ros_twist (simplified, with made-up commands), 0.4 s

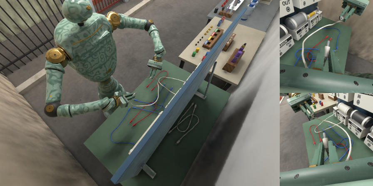R 480 -67 1058, 23 87 -44, 97 -26 0, 12. L 480 151 1050, 24 -86 -45, -96 -27 -1, 12. Base. Camera 846 -356 1859, -36 36 -86, 77 63 -6

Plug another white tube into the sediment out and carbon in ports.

right_twist: {linear: {x: -0.003, y: -0.003, z: 0.009}, angular: {x: 0.01, y: 0.00, z: -0.51}}
right_gripper: {position: 0.000}
left_twist: {linear: {x: 0.005, y: 0.005, z: 0.007}, angular: {x: 0.01, y: -0.02, z: 0.52}}
left_gripper: {position: 0.000}
cmd_vel: {linear: {x: 0.000, y: 0.000}, angular: {z: 0.000}}
